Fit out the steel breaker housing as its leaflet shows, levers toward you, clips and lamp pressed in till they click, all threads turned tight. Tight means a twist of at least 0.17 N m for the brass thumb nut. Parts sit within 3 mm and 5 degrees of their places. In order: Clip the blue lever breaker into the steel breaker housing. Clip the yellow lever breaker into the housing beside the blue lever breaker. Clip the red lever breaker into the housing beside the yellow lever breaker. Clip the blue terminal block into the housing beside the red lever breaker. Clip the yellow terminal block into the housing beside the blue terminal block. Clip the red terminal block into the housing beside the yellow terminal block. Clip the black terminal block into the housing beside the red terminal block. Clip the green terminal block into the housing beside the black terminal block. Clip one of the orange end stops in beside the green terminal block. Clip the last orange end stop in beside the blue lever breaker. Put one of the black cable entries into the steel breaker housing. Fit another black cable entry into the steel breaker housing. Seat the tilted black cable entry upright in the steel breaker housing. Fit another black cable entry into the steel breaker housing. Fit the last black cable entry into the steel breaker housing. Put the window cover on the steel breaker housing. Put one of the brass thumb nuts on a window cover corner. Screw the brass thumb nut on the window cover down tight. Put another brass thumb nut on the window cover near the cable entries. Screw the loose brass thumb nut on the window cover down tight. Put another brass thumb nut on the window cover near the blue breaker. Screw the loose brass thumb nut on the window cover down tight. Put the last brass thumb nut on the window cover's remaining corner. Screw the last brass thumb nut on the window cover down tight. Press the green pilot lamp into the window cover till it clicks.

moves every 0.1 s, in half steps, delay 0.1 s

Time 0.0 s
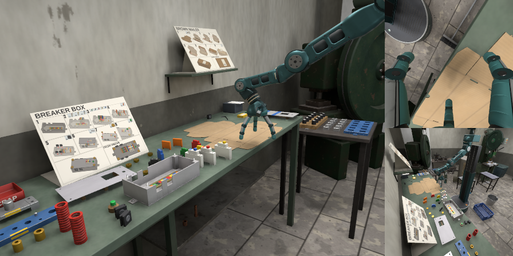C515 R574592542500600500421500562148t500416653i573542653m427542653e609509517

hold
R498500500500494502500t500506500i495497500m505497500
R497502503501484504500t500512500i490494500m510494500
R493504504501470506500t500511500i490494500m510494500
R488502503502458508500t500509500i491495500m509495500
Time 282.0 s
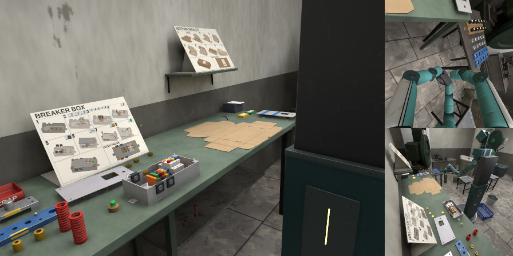C515 R652582578527567569593463500024t500475652i510506647m478513652e637560479

B477498570
R500500500 B476498574
R498498498 B475497578
B474497581
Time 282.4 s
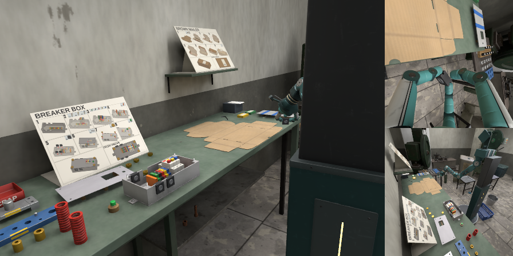C515 R608582575511568573591463520024t500475652i510506647m478513652e615560475

B473497580
B474497577
B475497575
R502500500500498500500 B477498571
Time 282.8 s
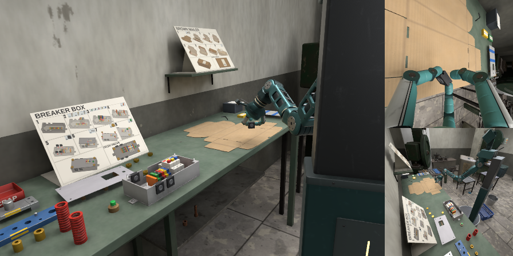C515 R562582561494567574584463541024t500475652i510506647m478513652e593560466

B479498564
B481498558
B483498552
R502500501 B487498541
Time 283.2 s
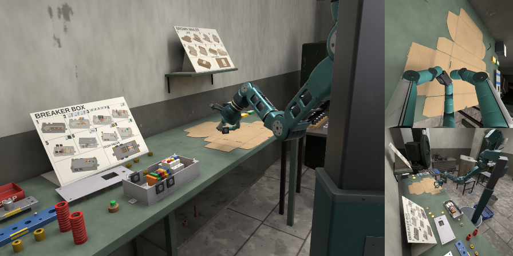C515 R531582544481568571575463555024t500475652i510506647m478513652e578560456

R504500501 B491499531
B494499521
hold
R503500503
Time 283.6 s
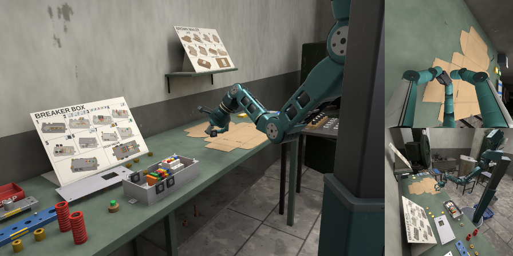C515 R521582537476567570571463560024t500475652i510506647m478513652e574560451

R504500501500502500500
R502500501
hold
hold
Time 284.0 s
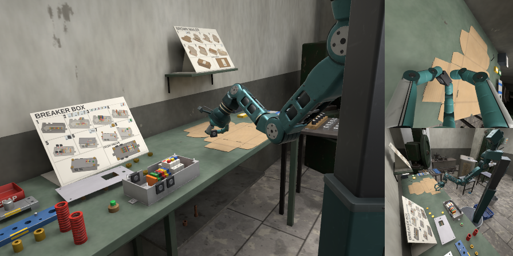C515 R522582537477567570572463559024t500475652i510506647m478513652e574560451

hold
hold
hold
R498502484494500498500 B500500500
R492506467489498496500
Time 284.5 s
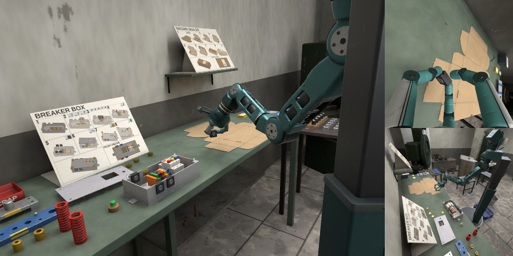C515 R521582537477568570571463560024t500475652i510506647m478513652e573560451

R487508446483498493500
R485510430481496495500
R479514410484496496500
R477516399491494496500
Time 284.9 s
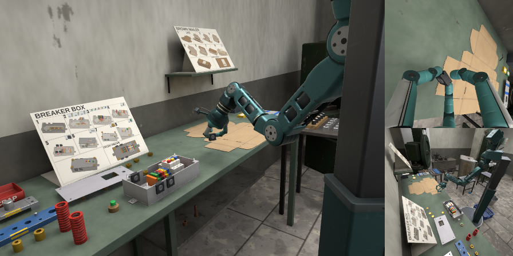C515 R518584524478576561569468565024t500475652i510506647m478513652e572563446

R476514401502494501500
R479512410511494504500
R484510425515496506500
R488508442517496507500
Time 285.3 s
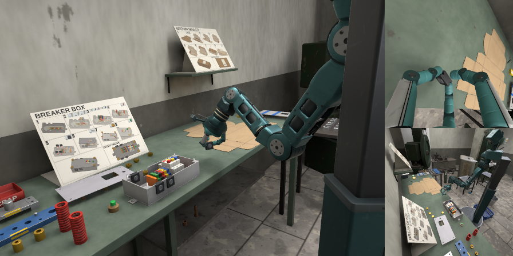C515 R514587504475574562566466567024t500475652i510506647m478513652e574571432

R493506458515498506500
R494504472511498504500
R497500486
hold
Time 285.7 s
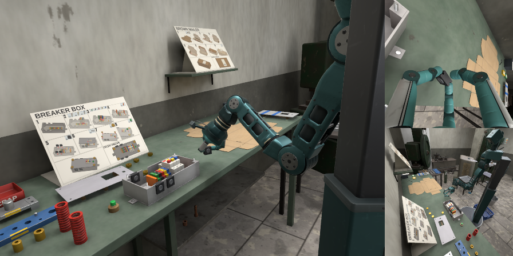C515 R512588496471567569567463565024t500475653i510506647m478513652e577575424

hold
hold
hold
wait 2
R500522500
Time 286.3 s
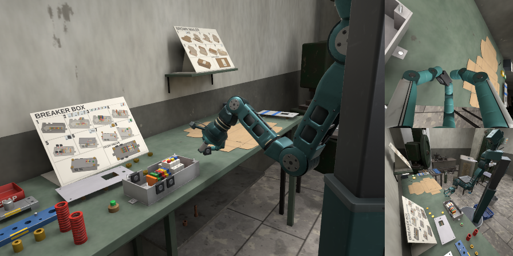C515 R512587496471567568567463565024t500475652i510506647m478513652e577575424

R501542498
R501546498
R501538498
R500530500
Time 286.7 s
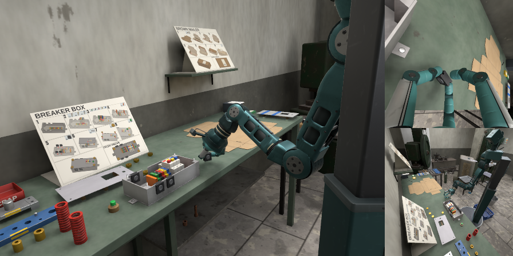C515 R512596496471567569567463564024t500475653i510506647m478513652e580576422

R501522498
R500512500
hold
hold
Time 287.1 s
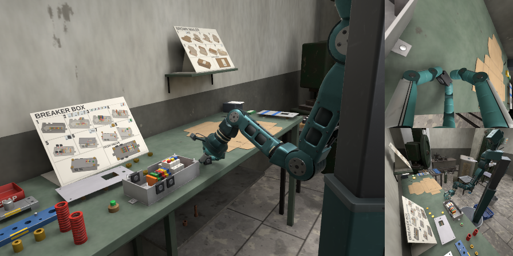C515 R512598496471567569567463564024t500476652i510506647m478513652e580577421

R500500500500500500500
hold
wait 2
R500500500
hold
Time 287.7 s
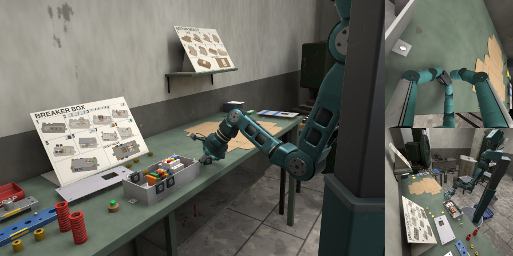C515 R512598496471567569567463564024t500476652i510506647m478513652e580577421

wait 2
Rt500507497m509495496
Rt500502499m503498499
Rt500499500i501500500m499500500
Rt500499500i502501500m499501500
Rt500498500m498501500
Rt500498500i503502501m498501500
Rt500494500i509505502m495503500
Rt500495500i511507503
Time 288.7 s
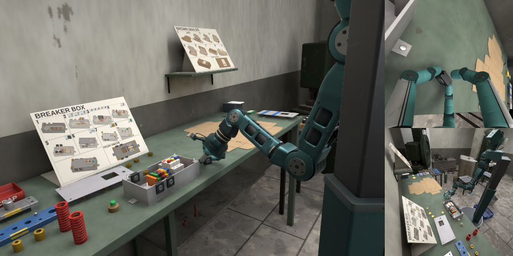C515 R512598496471567569567463564031t500472653i513507648m475514652e580577421

Rt500497500i511506504m498501500
Ri508505503
R500496500i505503502
R500482500i503502501
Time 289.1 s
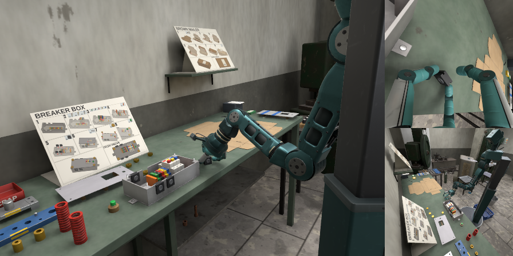C515 R512598496471567569567463564045t500468653i524514652m472516652e580577421

R500464500498500499500
R499450502494504500500
R499446504489510500500
R498462506476522501500
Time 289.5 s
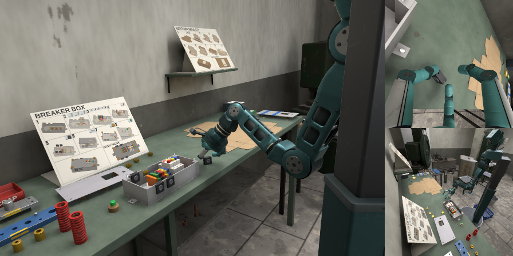C515 R512590496472569567568464564046t500468653i526515652m472516652e577575425

R497484507463532501500t500504500i497498500m503499500
R498504506457540500500t500506500i496498500m504498500
R499514504456544502500m504498500
R497514501458548503500t500502500m502499500
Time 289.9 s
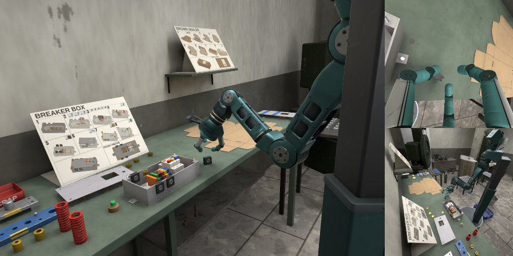C515 R512588497487584552582480553039t500473653i524514652m475515652e570569433

R498510499460550504500t500505498i494496498m506497498
R500504500461550506500t500501500i499500500m501499500
R501502503463550507500t500499500
R500502504466546506500t500498501
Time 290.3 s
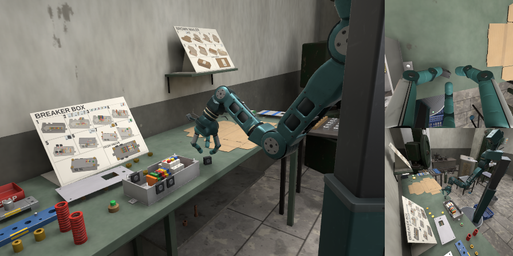C515 R512590496498596528597495524032t500476652i520512652m478512652e566565440

R500506504468542505500
R499506502473534502500
R500504500480528503500
R500502500484520502500
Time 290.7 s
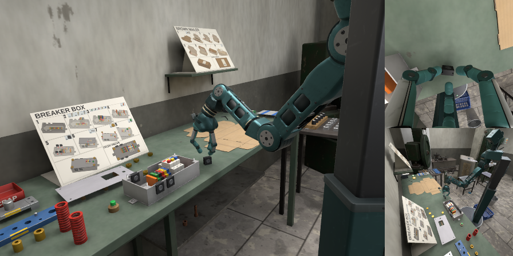C515 R512592496500600507600500496035t500474653i522513652m478513652e565562444

R501500503490514503500
R501500503496506500500
hold
hold
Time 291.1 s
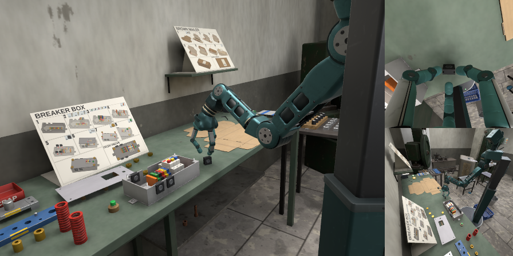C515 R512592496500600500599500488035t500474653i522513652m478513652e565561445

R499500497
hold
hold
hold
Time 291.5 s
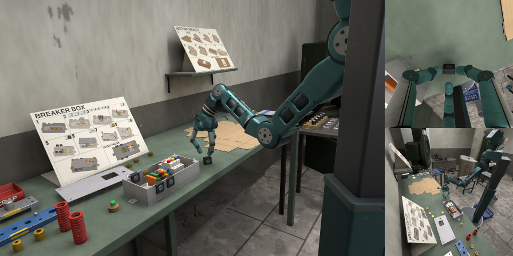C515 R512592496500600500599500488035t500474653i522513652m478513652e565561445

R502518501
R502534501
R502538501
R499528502
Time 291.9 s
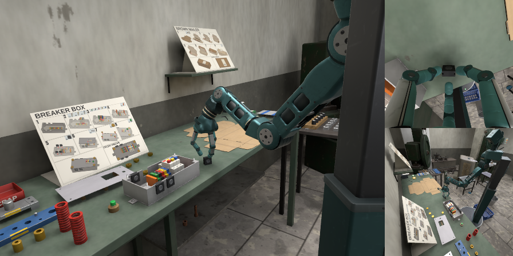C515 R512596496500600500599500488035t500474653i522513652m478513652e566562444

R500516500
hold
hold
Rt500503500i498499500m502499500
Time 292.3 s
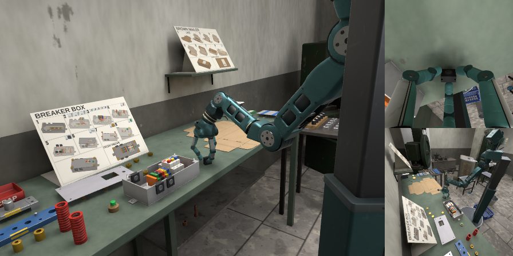C515 R512599496500600500599500488035t500474653i522513652m478513652e566563443

Rt500509500i493496500m507496500
Rt500512500i490494500m510494500
Rt500506500i491495500m510494500
Rt500503500i498499500m500500499
Rt500504498i496497497m506497497
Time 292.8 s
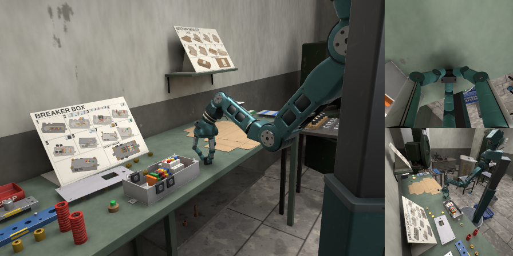C515 R512599496500600500599500488020t500483653i516509654m483510654e566563443

Rt500508496i491495494m511494494
Rt500511494i487493492m516491491
Ri489494494
Rt500509496i489494495m515491492
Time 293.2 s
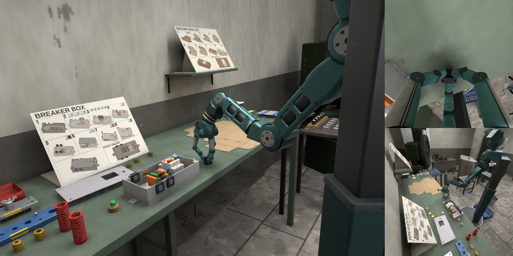C515 R512599496500600500599500488015t500486651i512507650m483510653e566563443

Ri490494495
hold
hold
R500490500
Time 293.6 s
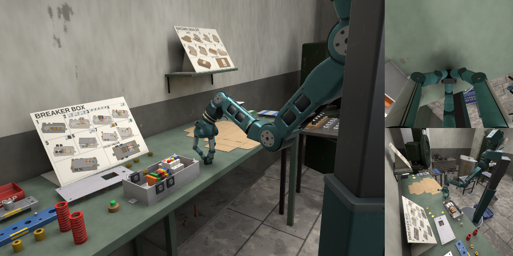C515 R512599496500600500599500488014t500488651i511506650m482510653e566563443

R500480500
R499472502
R500470500
R500472500
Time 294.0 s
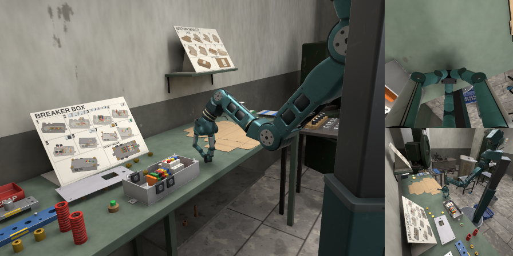C515 R512595496500600500599500488013t500488651i511506650m482510653e566561445

R500478500
R500486500
hold
hold
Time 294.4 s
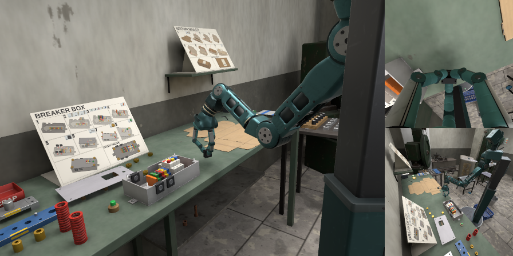C515 R512591496500600500599500488013t500488651i511506650m482510653e565561445

hold
R496482499498498499500
R486460497498496499500
R463448485500492500500
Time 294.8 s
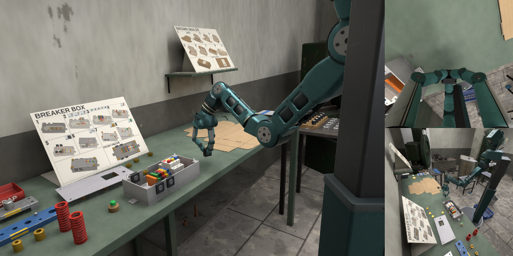C515 R511587496500600500599500489013t500488651i511506650m482510653e563559447

R437450473500486500500
R413460460498480499500
R395470450497476501500
R386474445497476501500
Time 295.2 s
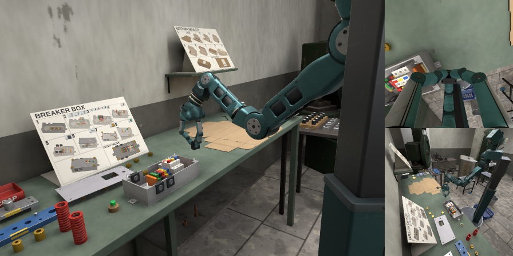C515 R494579488500600499600500503013t500488651i511506650m482510653e552551447

R386474445499476502500
R388482439500476500500
R392494434500476500500
R404510433500478500500
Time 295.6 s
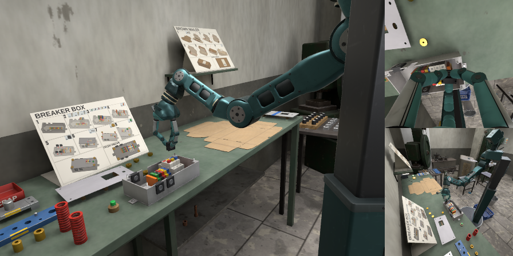C515 R470575476501600498598499520013t500488651i511506650m482510653e538539444

R418522436500482500500
R434528442498484499500
R452526453498488499500
R466520465500492500500
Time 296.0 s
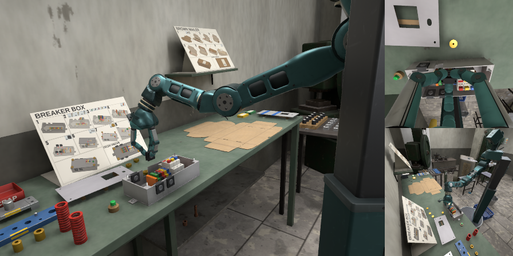C515 R456581463503600497595498532013t500488651i511506650m482510653e528529439

R479514477500494500500
R490508487
hold
hold
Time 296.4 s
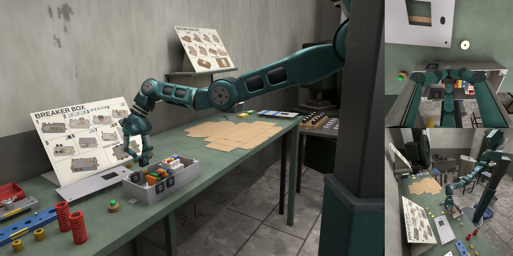C515 R453583460503600498594498534013t500488651i511506650m482510653e526526437

hold
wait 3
R500498500
Re499506502
Re499514502
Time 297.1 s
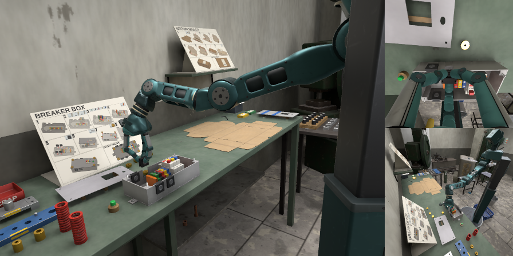C515 R453582460503600497594498534013t500488651i511506650m482510653e526527437

R500498500e497522501
Re497526501
Re497528501
Re497528503
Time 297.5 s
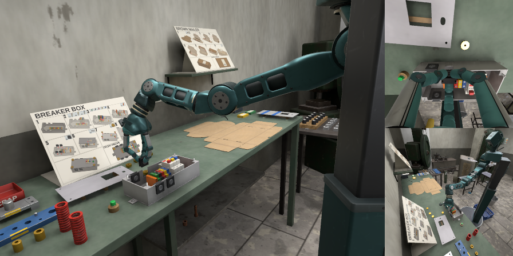C515 R453582460503600498594498534013t500488651i511506650m482510653e526532437

Re497524503
R500500500e497522503
Re497516501
hold
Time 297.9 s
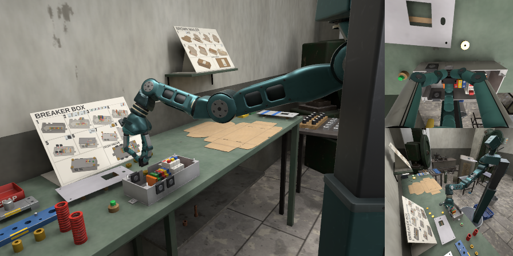C515 R453582460503600498594498534013t500488651i511506650m482510653e525537438

hold
hold
hold
hold
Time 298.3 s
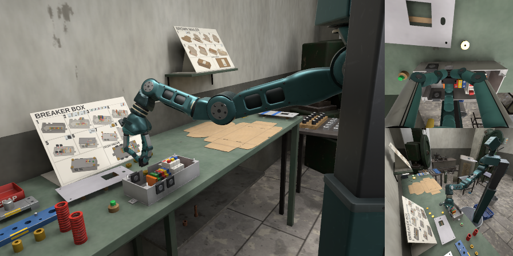C515 R453582460503600498594498534013t500488651i511506650m482510653e525537438

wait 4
R503506499498498499500
R503514497496496499500
R503516499496498499500
R502516501
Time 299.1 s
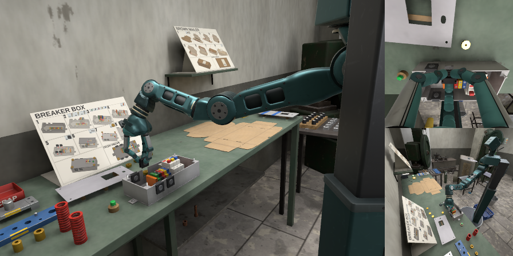C515 R453584459504600496593498536013t500488651i511506650m482510653e525537438

R500516500
R500514500
R500508500
hold
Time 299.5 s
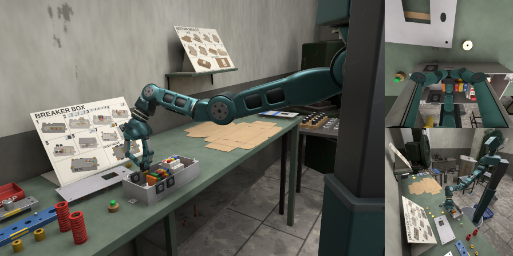C515 R453587460504600495593498535013t500488651i511506650m482510653e525537438

hold
hold
R500512500
R500524500
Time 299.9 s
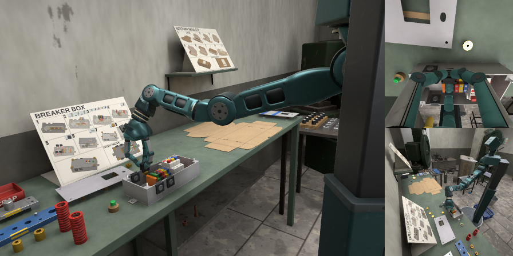C515 R453587460504600495594498535013t500488651i510506650m482510653e526538438

R502528501
R502524501
R500518500
R501514498
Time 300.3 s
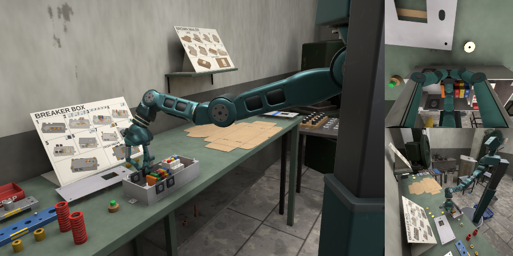C515 R453593460504600495594498535013t500488651i510506650m482510653e526539438

hold
hold
hold
R500502500
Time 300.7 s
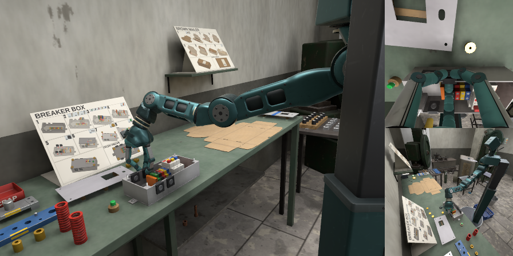C515 R453593460504600496594498535013t500488651i510506650m482510653e526539438

R501498498
Rt500502498i496498497m512493494
Rt500495500i503502500m504498498
Rt500490502i509505502m499501500
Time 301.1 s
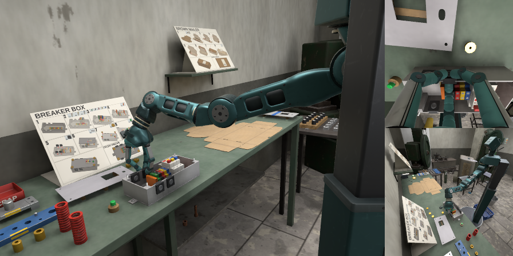C515 R453593460504600495594498535015t500487651i511506650m482510653e526539438

Rt500489502i510506503m498501500
Rt500491502i509505503m498501500
Rt500496501i504503501
Rt500499500i501500500
